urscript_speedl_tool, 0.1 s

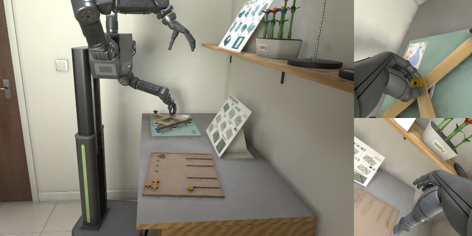R 21 75 1235, 0 100 0, 100 0 -10, 81, tips 13 -10 103, 18 89 104, 3 90 105, -11 90 102, -24 88 86. L -18 597 1983, 0 100 0, -57 0 -82, 16, tips 13 -24 104, 20 -52 105, 5 -53 105, -9 -34 51, -17 -33 46. Base. Camera 657, 1 30 95, 100 -3 0

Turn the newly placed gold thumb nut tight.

speedl(in_tool([0.000, 0.000, 0.000, 0.00, 0.00, 0.00]), a=5) # right
rq_move(0) # right
set_thumb([0.000, 0.000, 0.000]) # right
set_index([0.000, 0.000, 0.000]) # right
set_middle([0.000, 0.000, 0.000]) # right
set_ring([0.000, 0.000, 0.000]) # right
set_little([0.000, 0.000, 0.000]) # right
speedl(in_tool([0.005, 0.000, 0.002, 0.00, -0.01, 0.48]), a=5) # left
rq_move(250) # left
set_thumb([0.000, 0.000, 0.000]) # left
set_index([0.000, 0.000, 0.000]) # left
set_middle([0.000, 0.000, 0.000]) # left
set_ring([0.000, 0.000, 0.000]) # left
set_little([0.000, 0.000, 0.000]) # left
set_base([0.000, 0.000, 0.00])
